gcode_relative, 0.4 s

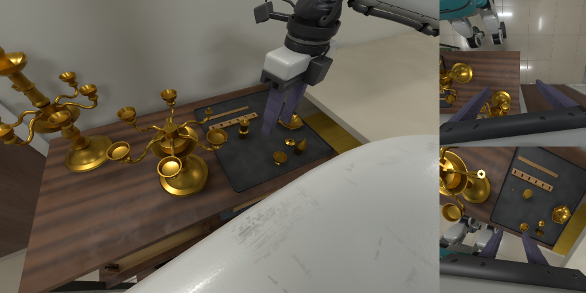R 311 -306 193, 0 1 -100, 11 -99 -1, 53. L 450 260 324, 0 0 -100, 0 100 0, 128. Base. Head -32 52. Camera 134 -40 476, 53 -33 -78, -53 -85 0

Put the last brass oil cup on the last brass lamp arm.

T1 G91 G1 X-7.5 Y-41.2 Z-65.2 A-0.1 B0.0 C-1.4 S53.4
